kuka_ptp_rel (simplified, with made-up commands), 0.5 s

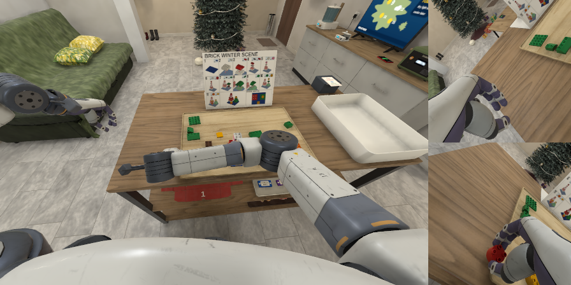R joints 68 -10 -94 99 31 -96 93, 391 198 847, 0 0 -100, 97 22 0, 24, tips 15 28 124, 24 66 125, 6 68 125, -9 40 58, -21 40 53. L joints 62 95 -59 116 84 -56 15, 469 429 990, 0 0 -100, -99 17 0, 16, tips 15 -31 124, 24 -62 126, 6 -62 125, -10 -40 66, -22 -39 60. Torso joints 659. Base. Head 5 51. Camera 126 7 1364, 62 6 -78, 9 -100 0

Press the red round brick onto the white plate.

R: PTP_REL {A1 2.91, A2 -0.53, A3 4.32, A4 2.07, A5 3.30, A6 -3.87, A7 -1.40}
R: GRIP(9.4)
R: SET_ring({ring_x -0.9, ring_y 1.0, ring_z -0.4})
R: SET_little({little_x -0.4, little_y 1.1, little_z -1.0})
